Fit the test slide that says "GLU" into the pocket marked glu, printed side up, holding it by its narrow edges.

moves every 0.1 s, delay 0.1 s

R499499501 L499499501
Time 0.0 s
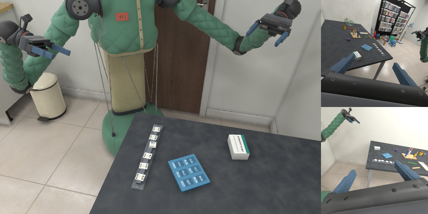C541 R406612457592529474486462408110e307695532 L597605476432530433429499571110e624673605

R502500499
R506501496501500500491
R514503490502500501500
R522505484503500502491 L500498501
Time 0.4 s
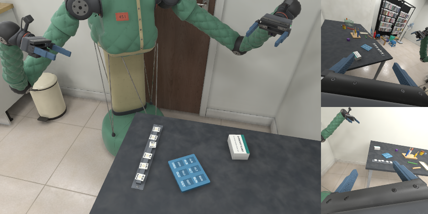C541 R409613456592530474486463408101e307694531 L597605476432530433429499571110e624673605

R530508479504500503500
R535510475504500502492
R538511473505500502500
R538512473505500503491e515488461
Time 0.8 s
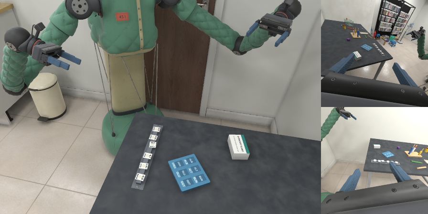C541 R423617445591534477488469406084e306688519 L597605476432530433429499571110e624673605

R537512474505500503500e521492462
R538513474505500503491e526496463
R538514474505500503500
R538515474505500503491
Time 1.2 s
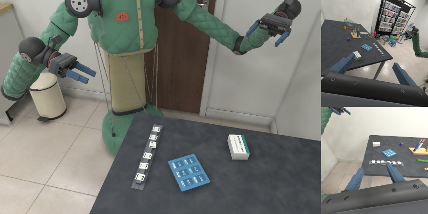C541 R439623433589540480490476404066e314684503 L597605476432530433429499571110e624673605

R538516474505500503500
R537517475505500503492
R537518476505500502500e539506475
R536519476504500502491e540507478
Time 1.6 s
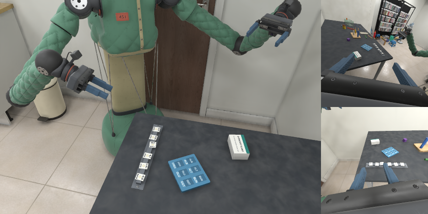C541 R456631421587546484491483402049e327683490 L597605476432530433429498571110e624673605

R537521477505500503500e539506479 L498498501
R535523478505500503491e537504481
R534526479505500503500e536506485
R532528481505500503500
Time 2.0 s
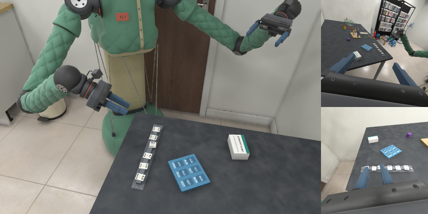C541 R472641411586551489492491401031e342685481 L597605476432530433429498571110e624673605

R529530484504500503500
R525531487504500502500
R518528492504500502500
R512524496503501502500
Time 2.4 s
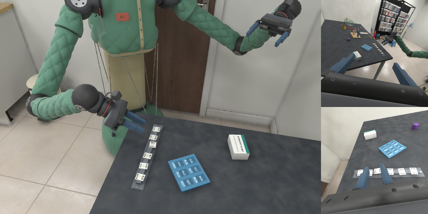C541 R485655404584555493493498400031e354688478 L597605476432530433429498571110e624673605

R507517498
R504512500501500500500
R501505500
hold
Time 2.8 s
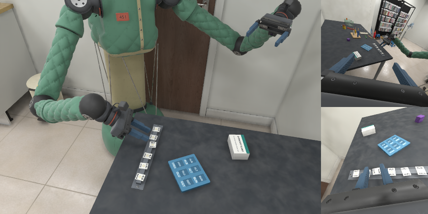C541 R488663403583556494493500400031e357690478 L597605476432530433429499571110e624673605

R499499501
hold
hold
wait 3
R497497501
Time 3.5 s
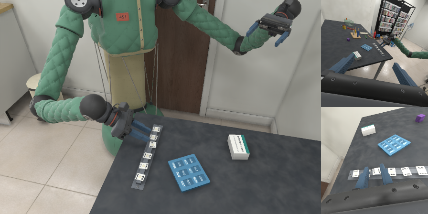C541 R488663403583556494493500400031e357690478 L597605476432530433429498571110e624673605

hold
hold
hold
R500504500
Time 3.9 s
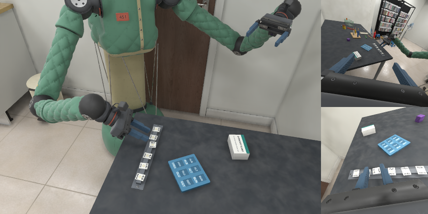C541 R488663403583556494493500400031e356690478 L597605476432530433429499571110e624673605

R501510500e507506503
R501517500e507509506
R501521500e505509507
R500517500e503506505
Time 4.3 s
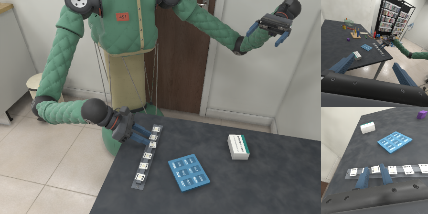C541 R489668403583556494493500400031e357692480 L597605476432530433429498571110e624673605

R499511501e503504503
R498504501e504502500
hold
hold
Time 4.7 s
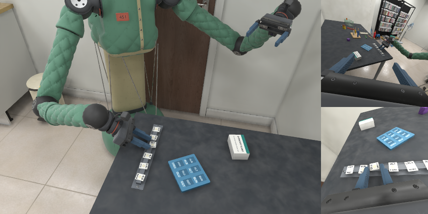C541 R489673403583556494493500400031e357694482 L597605476432530433429499571110e624673605

hold
R501498501
R502499501
R502499500
R502499500
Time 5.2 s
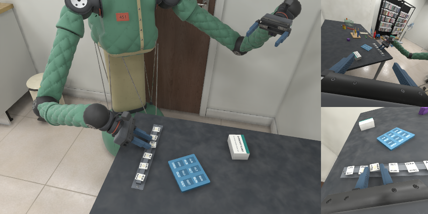C541 R489673403583556494493500400031e357694482 L597605476432530433429499571110e624673605

R502499501
R501499501
hold
hold
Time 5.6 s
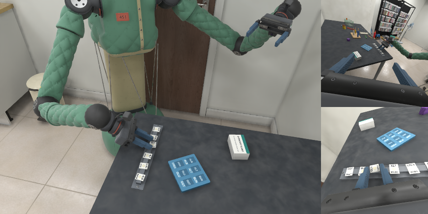C541 R490673403583556494493500400031e358694482 L597605476432530433429499571110e624673605

hold
hold
R499499501500500500495
hold
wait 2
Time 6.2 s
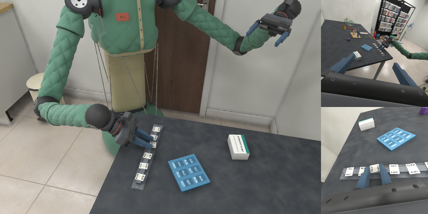C541 R491673403583556494493500400028e358694482 L597605476432530433429499571110e624673605

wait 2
R499496500500502500500
R500494499501504501500
R502490497501508501500
R505487494501512501500
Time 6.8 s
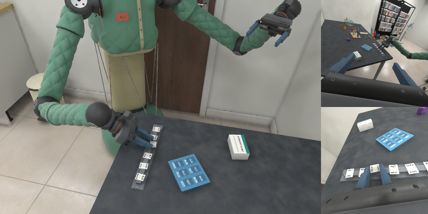C541 R491672402582557491488501401028e358694481 L597605476432530433429498571110e624673605

R509488490501515502500
R512489487501517503500
R514490485501518502500 L499499501
R514492485502518502500
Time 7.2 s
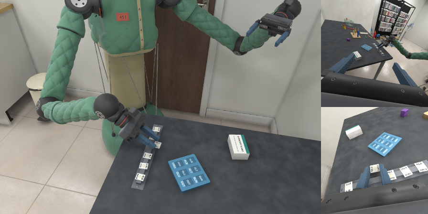C541 R496667397576560474466502406028e363693479 L597605476432530433429499571110e624673605

R514495486502517502500e531502495
R513495485501518502500e533502495
R514496485501518502500e534501494
R514497485501518503500e534500494
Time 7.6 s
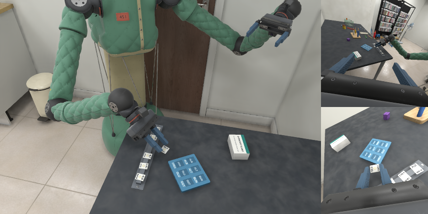C541 R502666390565563457442503418028e375694476 L597605476432530433429498571110e624673605

R514498485501518503500
R513499485501518502500
R513500485501517502500
R514501485502518503500e531489489
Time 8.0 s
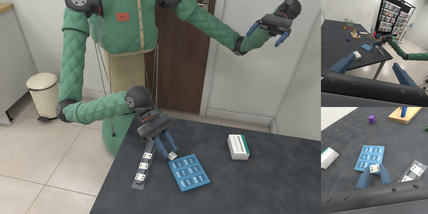C541 R508666384551565444425502434028e388693474 L597605476432530433429498571110e624673605

R514503486502518503500e523481483
R513504487501517502500e515474479
R511506488501515502500e507468475
R508507489501513502500e503466475
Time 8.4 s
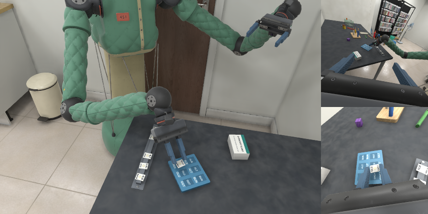C541 R515668377530569434409501459028e397686467 L597605476432530433429498571110e624673605

R505507492501508501500e502476483
R503507496e501487491
R501505499e499492495
R500503500e499492495
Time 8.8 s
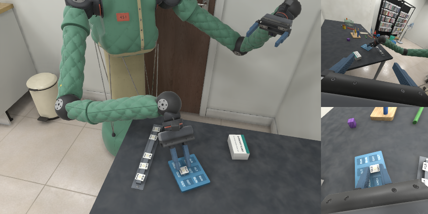C541 R518672374523570432405500468028e396676460 L597605476432530433429498571110e624673605

R499500501e501495497
hold
hold
hold
R499501500499500499500e502498499
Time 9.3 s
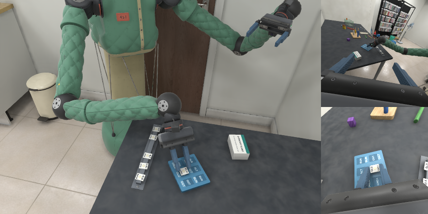C541 R518673374523570432405500468028e395673458 L597605476432530433429499571110e624673605

R499503500e499495497
R499502500e501496497
hold
hold
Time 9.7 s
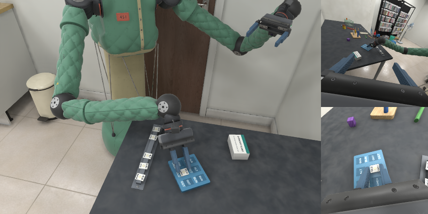C541 R518674373523569432405500468028e393672457 L597605476432530433429499571110e624673605

hold
Re502496498
R498499500499500500500e500492496
Re499490494
